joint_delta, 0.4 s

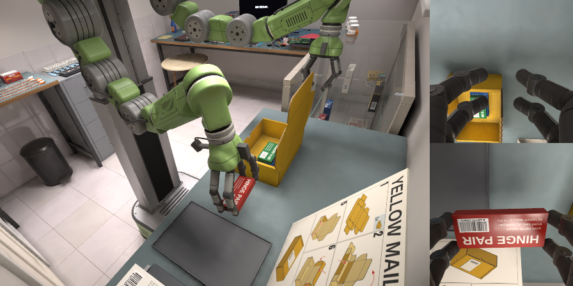R joints 8 23 28 72 58 -143 -45, 629 -267 115, 22 0 -98, -5 100 -1, 98, tips 19 -58 147, 18 56 147, -18 56 147, -18 -58 146. L joints 4 53 21 41 78 -157 -112, 675 204 190, -2 -15 -99, 100 0 -2, 30, tips 18 23 147, 18 -23 147, -18 -23 147, -18 23 146. Torso joints 733. Base. Camera 818 -584 544, -48 63 -61, 83 54 -10

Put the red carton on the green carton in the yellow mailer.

R398361636552542415687485t500507501i500487501m500487501r500517501 L500501498501498502498501t500500500i500500500m500500500r500500500 B500500500
